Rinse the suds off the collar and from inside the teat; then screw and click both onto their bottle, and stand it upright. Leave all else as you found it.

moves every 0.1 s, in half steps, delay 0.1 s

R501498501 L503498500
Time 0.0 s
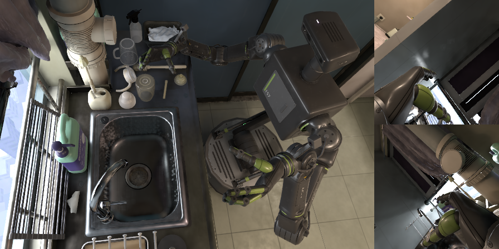C564 R491708401511488401407464494096t515488623i521606624m504606625r487607622l472604602e566768471 L539654287402490519517519597096t515512623i521394624m504394625r487393622l472396602e605729264

R501494501 L503494500
R503486500e500486500 L501484501e500486500
R501472499e501474499 L501472501e500474500
R501460499e500462500 L503460500e500462500
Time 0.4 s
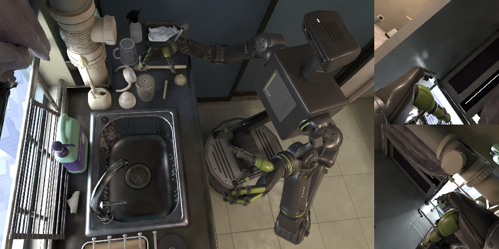C564 R491706401511488401407464494096t515488623i521606624m504606625r487607622l472604602e566767472 L539652287402490519517519597096t515512623i521394624m504394625r487393622l472396602e605727264

R500450500e497456503 L501452499e497456500
R501446501e496452504 L500448500e496450501
R503450500e497454503 L501450501e497452500
R503454500e500458500 L504454502e499456501
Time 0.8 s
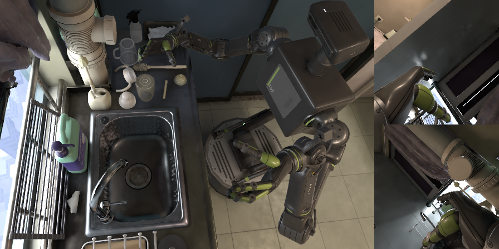C564 R491695401511488401407464494096t515488623i521606624m504606625r487607622l472604602e565756472 L539641287402490519517519597096t515512623i521394624m504394625r487393622l472396602e604715264

R503456500e501458499 L503456500e500460500
R501456501e501458499 L503458500e503460500
R501454501e500456500 L503454500e500456500
R503454500e500458500 L503454500e500456500
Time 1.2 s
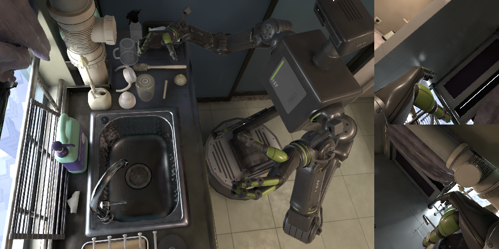C564 R491686401511488401407464494096t515488623i521606624m504606625r487607622l472604602e565749472 L539633287402490519517519597096t515512623i521394624m504394625r487393622l472396602e604709264

R503458500e501460499 L501456501e500458500
R503458500e501460499 L501458501e501460499
R501456501e500458500 L504458502e500460500
R503456500e500458500 L504458502e500460500
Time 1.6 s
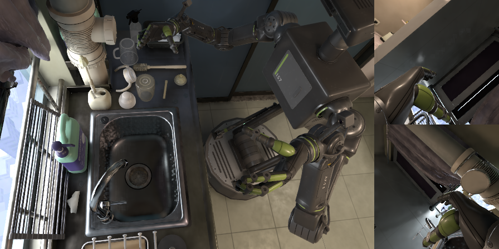C564 R491677401511488401407464494096t515488623i521606624m504606625r487607622l472604602e565740472 L539624287402490519517519597096t515512623i521394624m504394625r487393622l472396602e604699264

R503460500e501460499 L503460500e503462500
R503470500e506466495 L503468500e508468500
R501482501e506478495 L503480500e507482499
L503494500
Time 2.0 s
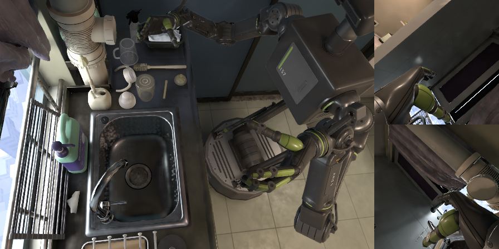C564 R491670401511488401407464494096t515488623i521606624m504606625r487607622l472604602e566731472 L539616287402490519517519597096t515512623i521394624m504394625r487393622l472396602e605691264

hold
hold
hold
R503496500
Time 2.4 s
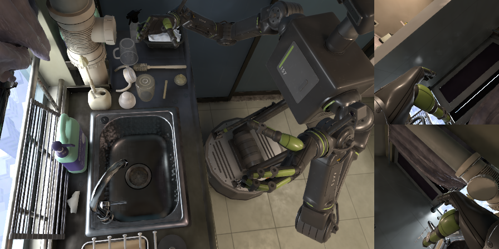C564 R491670401511487401407464494096t515488623i521606624m504606625r487607622l472604602e566730471 L539616287402490519517519597096t515512623i521394624m504394625r487393622l472396602e606691264

B502503499
B509513495
B518527489
B525538484
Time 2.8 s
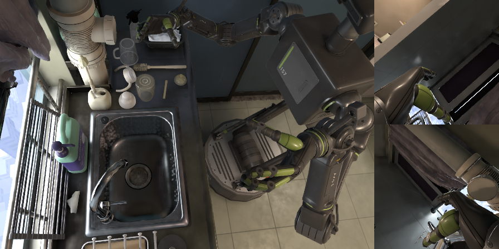C564 R490670400510487401407464495096t515488623i521606624m504606625r487607622l472604602e566730469 L538615287403490520518520596096t515512623i521394624m504394625r487393622l472396602e604691262

B528543483
B528542484
B523535486
B515523490
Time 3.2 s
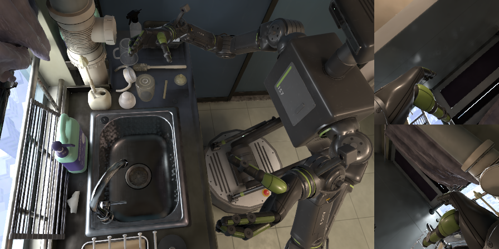C564 R484670381505488401407464499096t515488623i521606624m504606625r487607622l472604602e564730449 L525617265404490525523518596096t515512623i521394624m504394625r487393622l472396602e590691240

hold
hold
hold
hold
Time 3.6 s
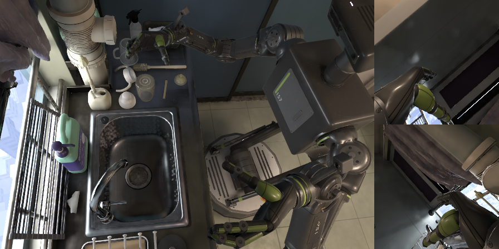C564 R484670383504487401407464501096t515488623i521606624m504606625r487607622l472604602e565731447 L525616267404490526524520595096t515512623i521394624m504394625r487393622l472396602e588690238

hold
hold
hold
hold
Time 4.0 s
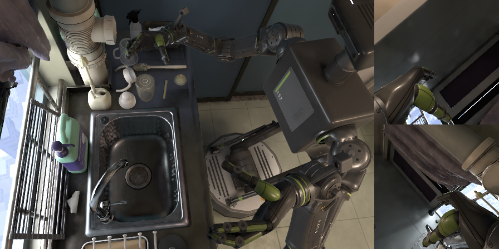C564 R484670382504488401407464500096t515488623i521606624m504606625r487607622l472604602e564730447 L524617265404490526524519595096t515512623i521394624m504394625r487393622l472396602e589691238

hold
hold
hold
Lr500502501
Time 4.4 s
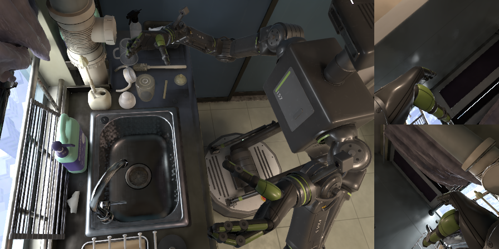C564 R484670382504487401407464500096t515488623i521606624m504606625r487607622l472604602e564730447 L524616265404490526524519595096t515512623i521394624m504394625r487393622l472396602e589691238

Li501500500m501500500r500525500l501510505
Li502500500m502500500r501555484l504540505
Lr502560458l507562484
Li502500500r502539446l506553457
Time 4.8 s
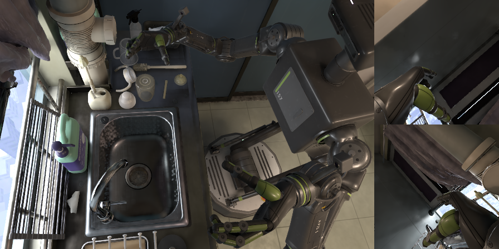C564 R484670382504488401407464500096t515488623i521606624m504606625r487607622l472604602e564730447 L524616265404490526524519595096t515512623i523395624m506394625r488447606l476436607e589691238

Lr502514465l503525456
Ll500503472
Lr500500498l500499493
Lr500499496l500499496
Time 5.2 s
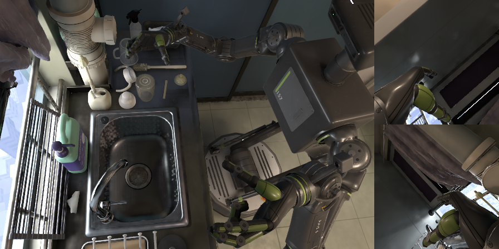C564 R484670382504488401407464500096t515488623i521606624m504606625r487607622l472604602e564730447 L524616265404490526524519595096t515512623i524395624m506394625r490461570l478461562e589691238

Rr500498500
Ri501500500m501500500r500475500l501490505 Lr500500498
Ri502500500m502500500r501445484l504460505 Lr500500499
Rr502440459l507438484 Lr500500499
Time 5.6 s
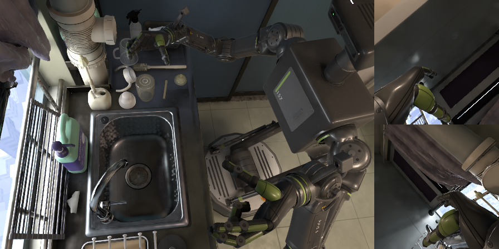C564 R484670382504488401407464500096t515488623i522605624m504606625r487591622l472599605e564730447 L524616265404490526524519595096t515512623i524395624m506394625r490460567l478461560e589691238

Ri502500500r502461446l506447457
Rr502487461l503475456
Rl500497472
Rr500500496l500501493
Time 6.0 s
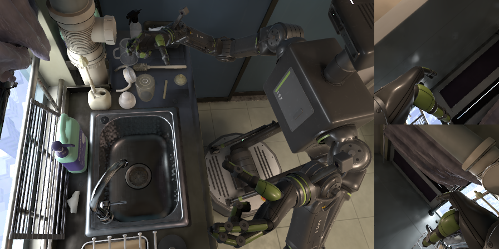C564 R484670382504488401407464500096t515488623i524605624m506606625r490540568l479538566e564730447 L524616265404490526524519595096t515512623i524395624m506394625r490460566l478461560e589691238

R504502502503502500500t500506501i500492501m500493500l501501496 L499504501501500499500t500494501i500509501m500507500
R511518512511506498500t500512501m500488500r500500499 L490526506505502493500t500488501i500515501m500512500
R520536525521512497500t500508501i500493501m500488500 L477550513508504485500t500487501i500514500m500512500
R529556539533516495500t500506500i500495500m500495500l500500499 L466570519511504479500t500487500i500511500m500512500
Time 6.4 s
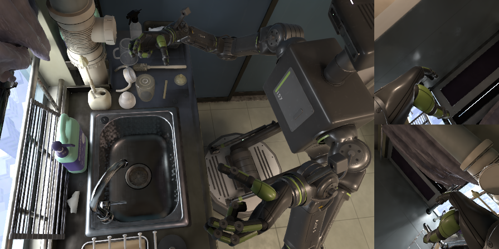C564 R485675385499496400406465502084t515498624i524597625m506596625r490540566l479539560e569729452 L521622266404495527526514595080t515502624i524409625m506404625r490460566l478461560e588693239

R537570545540520494500t500506501m500498500 L459582523513504475500t500488500i500512500m500512500e490528519
R541578549543522491500t501521501i499490501m500492500r500501498l500500498 L455590524516504473500t500487500i500513500m500512500e492528518
R541582549542524490500t500508501i500497501m500495500r500500499l500500499 L455592524516504473500t500488500i500505500m500512500e490528519
R541584549539524487500t500496499i500501500m500501500r500500501l500500501 L453592523516504473500t500496500i500504500m500505500
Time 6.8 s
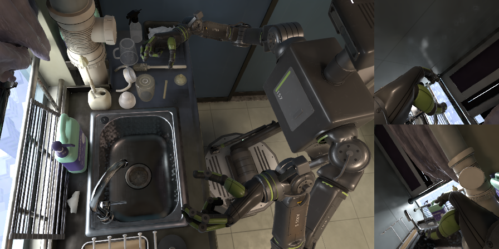C564 R491690394485522404405469507066t516509625i523590626m506590625r490540565l479539559e581724465 L513639271405508530530501595054t515489624i524421625m506417625r490460566l478461560e587698242

R540584550538524485500l500500501e582488520 L453590523514504471500t500497500i500502500m500505500
R541584552535524482500r500500501 L453590523514504471500t500501500i500501500m500501500
R541584552535526479500 L453590523514502471500t501487498i499507499m500507498r500500498l501500499
R544582552537526478500 L453590523514500471500t500499500i500501500m500501500r500500499l501500500
